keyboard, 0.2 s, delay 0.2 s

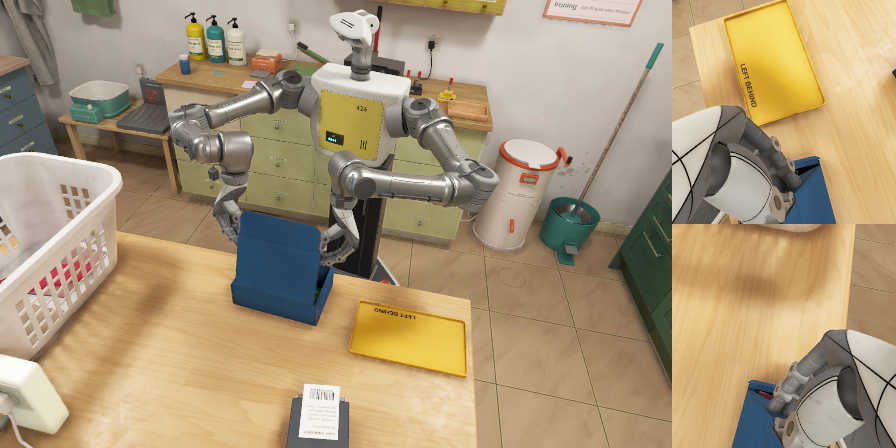R -197 733 833, 44 74 -50, -68 65 35, 6, tips 16 37 134, 24 55 134, 7 62 137, -11 65 131. L 13 731 773, -64 74 -20, -77 -64 5, 4, tips 16 -38 134, 25 -55 133, 7 -62 136, -11 -64 131. Base. Camera 927, 4 63 78, 100 -7 0

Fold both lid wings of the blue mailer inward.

R> d4 f18 w19 k12 q1 j4 x6 thumb 0 2 -1 index 0 -1 0 ring 0 -1 0 L> d5 f19 w18 k12 e1 j3 x4 ring 0 1 0
